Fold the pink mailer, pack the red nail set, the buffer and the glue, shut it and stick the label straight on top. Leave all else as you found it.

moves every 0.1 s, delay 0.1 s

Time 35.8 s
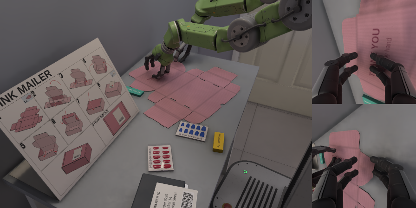C537 R525642535449580468547557568030t518477647i518523647m482531648r482477647e609559511 L499644508463586535563551441029t518522646i518477647m482477647r482523647e567569428

R493495493490498506500m500487499
R490491489494499504500m500484499 Lr500511502
R489488488m500479497e501501495
R489487487m500475496e502502492
R492490490499501501500m500473495
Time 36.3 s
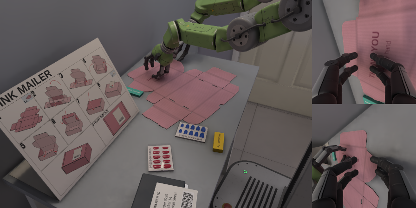C537 R522637532447575461543564564030t518477647i518523647m482534648r482477647e609558511 L498644508463586535563551441028t518521646i518477647m482477647r482523646e567568428

R501498499502501499500m500474495
R510507509505502497500m500480495
R514507514508503496500
R512503513510502496500m500495498 Lt502515503
R507501507507501498500m500510503
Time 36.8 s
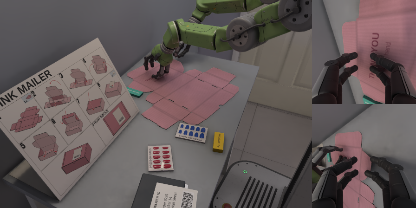C537 R527638536450582471548553569030t518477647i518523647m482507643r482477647e613559508 L498644507463586535563551441028t518521646i518477647m482477647r482523646e567568428

Rm500514504
Rm500513503
Rm500508501 Lr500512503
hold
hold
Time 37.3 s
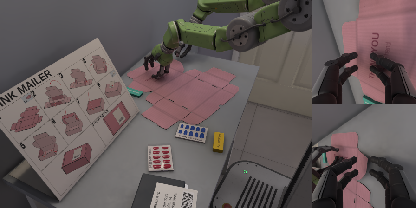C537 R527638537450583473549552570030t518477647i518523647m482522646r482477647e613559507 L498644507463586535563551441029t519521646i518477647m482477647r482523646e567568428

R501501500
R501500501
R501500501
hold
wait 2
L505505497
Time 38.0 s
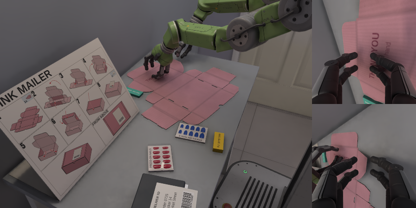C537 R528638537450583473549552570030t518477647i518523647m482523646r482477647e614559507 L498644507463586535563551441029t519521646i518477647m482477647r482523646e567568428

R500500500 L506496496t501515504r500513503
R500498499 L509486490500500500500t500513503r500511502
R501494496500500499500 L514480482501500501500r500506501
R501491485 L521482473502500502500t499496499r500494498
R501490473499501498500 L528490466502500502500t499489498r500490498
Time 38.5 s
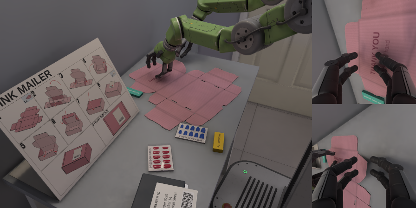C537 R527637537451583473549552570030t518477647i518523647m482523646r482477647e615559505 L503638503463586535563551441043t519536649i518477647m482477647r482534649e575570418

R501496461498501496500 L530494463502499502500t499489498r500490498
R499501454498500496500 L529495463502499502500t500493498
R499504451498500495500 L529496463502500502500e532503460
R499504451498500495500 L530497464502500502500e531502461
R499504451498500496500 L532499468500501502500
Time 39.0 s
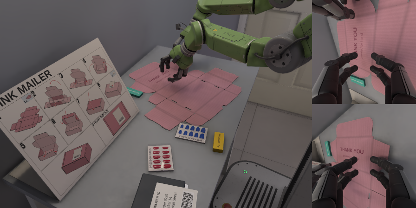C537 R527636514457586471554550568030t518477647i518523647m482523646r482477647e618559495 L518635483460583538561555444030t519523647i518477647m482477647r482523647e592572396

R500504451498500496500 L536500474499503501500
R501504451498500496500 L540502481498504499500
R500503451498500496500 L543504487497505497500
R500503451498500495500 L544506490496507496500
R499504453498500495500 L544507491496507496500
